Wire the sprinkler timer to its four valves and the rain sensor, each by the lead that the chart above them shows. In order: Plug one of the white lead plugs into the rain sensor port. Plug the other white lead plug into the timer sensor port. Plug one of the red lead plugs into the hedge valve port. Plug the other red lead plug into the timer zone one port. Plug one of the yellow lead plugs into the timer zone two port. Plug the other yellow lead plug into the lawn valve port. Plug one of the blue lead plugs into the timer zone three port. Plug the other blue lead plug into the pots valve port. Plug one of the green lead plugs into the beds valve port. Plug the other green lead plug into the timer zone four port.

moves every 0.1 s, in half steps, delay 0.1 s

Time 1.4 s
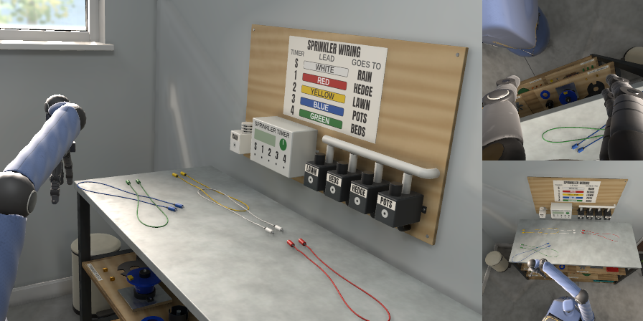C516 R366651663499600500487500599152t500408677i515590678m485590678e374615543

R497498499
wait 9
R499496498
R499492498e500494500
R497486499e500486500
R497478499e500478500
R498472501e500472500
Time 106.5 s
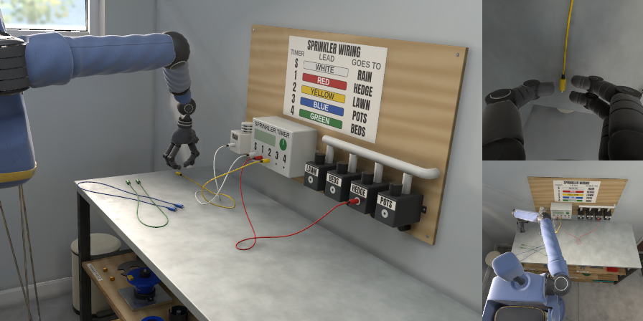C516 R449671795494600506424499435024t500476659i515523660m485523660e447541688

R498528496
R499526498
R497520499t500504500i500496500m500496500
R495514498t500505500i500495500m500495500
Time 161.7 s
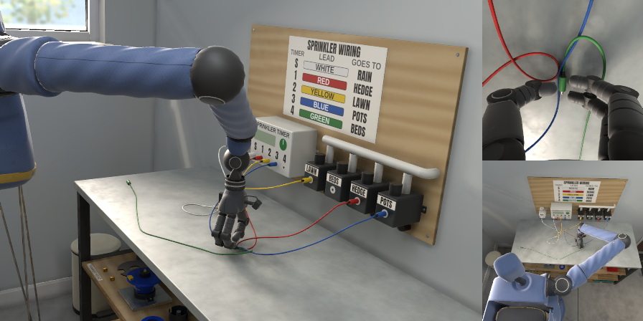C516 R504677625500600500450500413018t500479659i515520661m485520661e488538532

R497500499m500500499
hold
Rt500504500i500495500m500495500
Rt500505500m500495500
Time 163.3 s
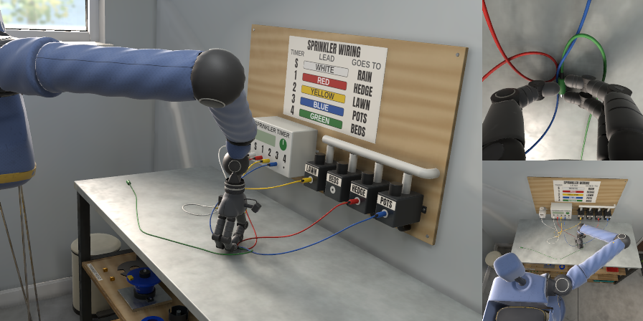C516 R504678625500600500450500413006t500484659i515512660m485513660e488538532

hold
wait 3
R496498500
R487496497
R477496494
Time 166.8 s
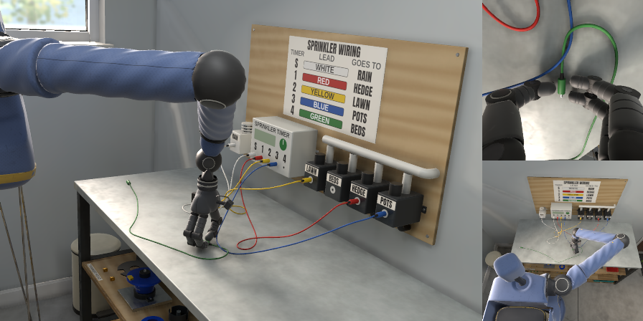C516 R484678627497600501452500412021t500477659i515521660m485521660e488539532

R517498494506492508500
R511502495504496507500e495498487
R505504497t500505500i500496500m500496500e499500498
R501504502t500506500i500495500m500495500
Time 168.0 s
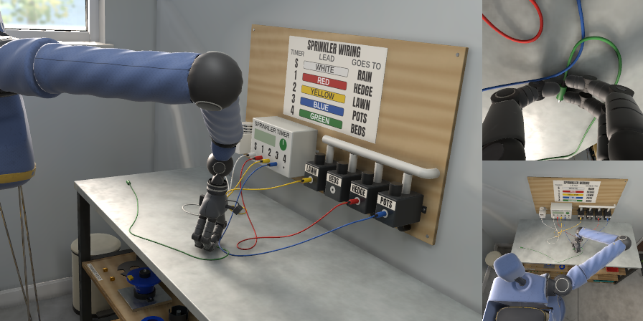C516 R487679626492600504456500410005t500485658i515513658m485513660e487539529

Rt500516490m500485492
Rt500516490i500487494
hold
hold
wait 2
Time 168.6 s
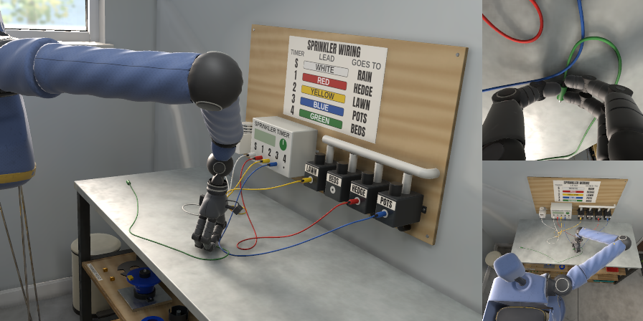C516 R487679626492600504456500410004t500486658i515512658m485512660e487539529

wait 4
R496496502
R496494502
R498492501
R497486499
R496480500
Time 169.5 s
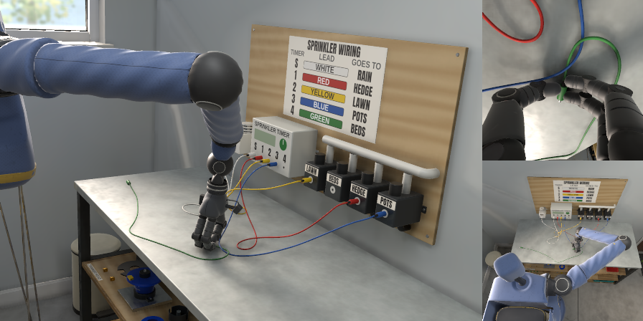C516 R487678626492600504456500410004t500486658i515512659m485512660e487539529

R496472502
R498466501
R498462501
R498462501
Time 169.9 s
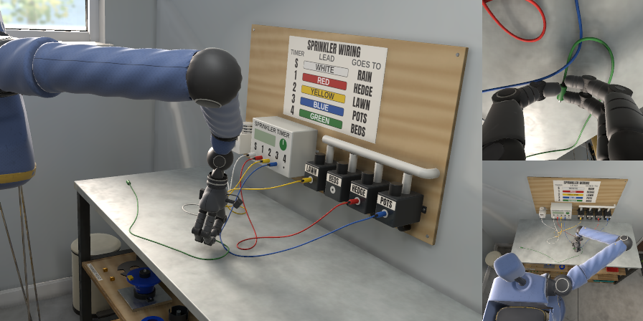C516 R487672626492600504456500410004t500486658i515512659m485512660e486536527

R496468500
R496478500
R498488501
R498494501
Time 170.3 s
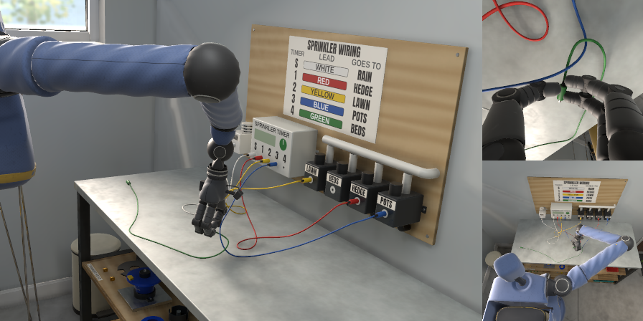C516 R487667626492600504456500410004t500486658i515512659m485512660e485534526

hold
hold
R498514501e503502505
R498532501
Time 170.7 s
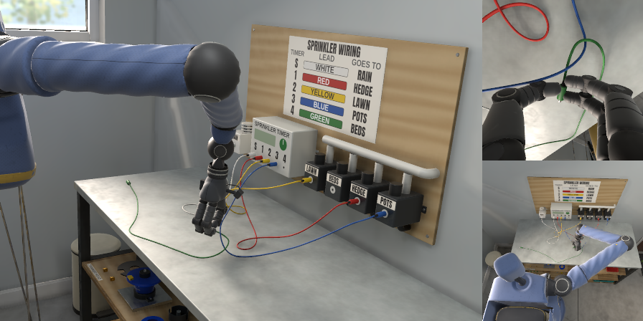C516 R487668626492600504456500410004t500486658i515512659m485512660e486534527

R498536501
R496530502
R496524502
R496518500
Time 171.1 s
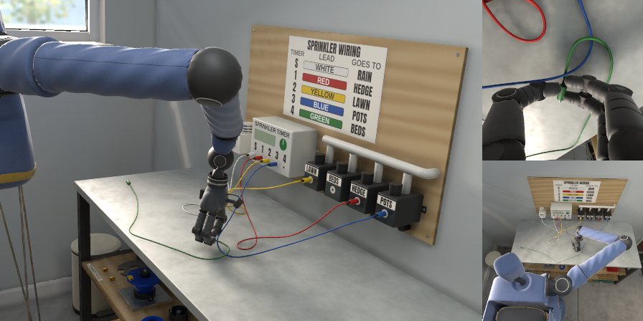C516 R487675626492600504456500410004t500486658i515512659m485512660e487538529

R497516499
R498514501t500517489i500487493m500485492
R498506501t500511493i500492496m500490495
Rt500500498i500501499m500500498
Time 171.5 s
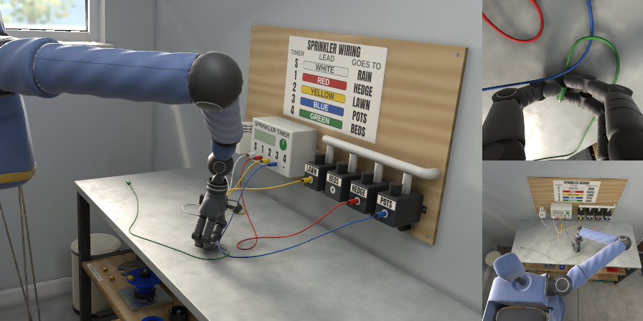C516 R487679626492600504456500410004t500486658i515512659m485512660e487539529

Rt500493501i500508501m500508500
Rt500492501i500509501m500509500
Rt500492502m500508501
Rt500497500i500505501m500503500
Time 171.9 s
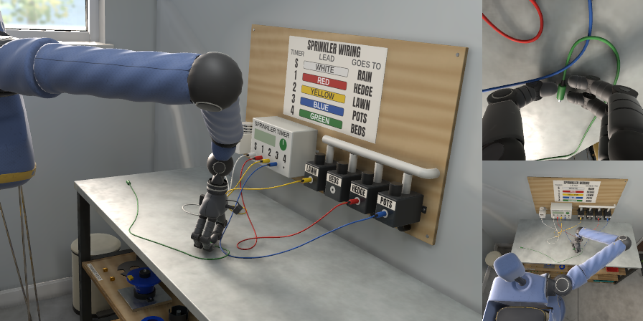C516 R487678626492600504456500410021t500477659i515520659m485521660e487539529

Ri500503501
Rm500499500
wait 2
R497488499
R501478497i500502502
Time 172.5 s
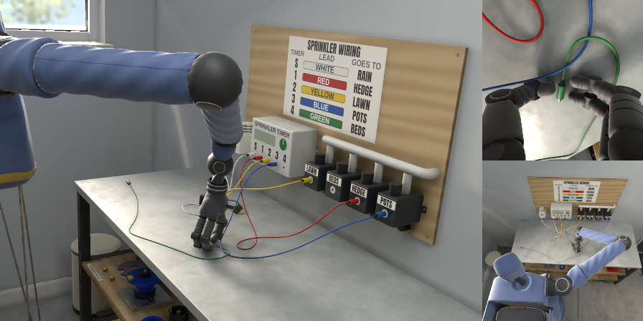C516 R487678626492600504456500410021t500477658i515521660m485521660e487539529

R505476497i500500501
R507482496i500499500
R504490498i500498499
R500494500
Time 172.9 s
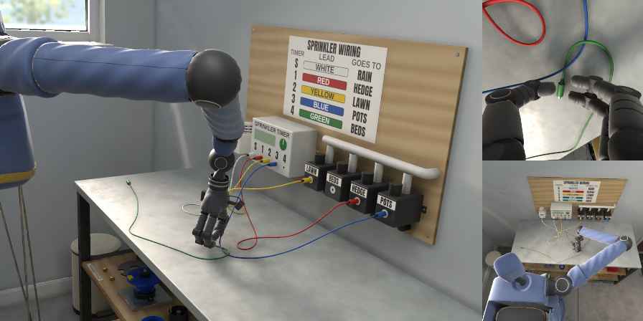C516 R489675625492600504456500410021t500477658i515522661m485521660e486538527

hold
hold
hold
R496504502500508500500
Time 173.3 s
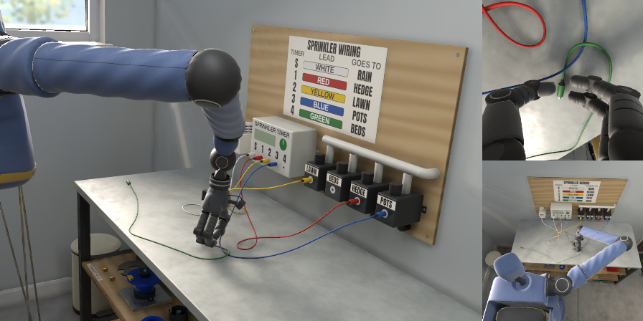C516 R489674625492600504456500410021t500477658i515521660m485521660e486538527

R498512501500516500500
R498518501500512500500
R498516501
R498510501499502498500e503500505
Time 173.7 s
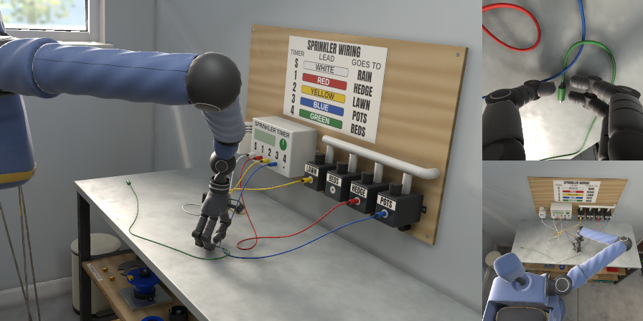C516 R489678625492600504449500414021t500477658i515521660m485521660e486540528

Re502496504
hold
hold
Ri500501501
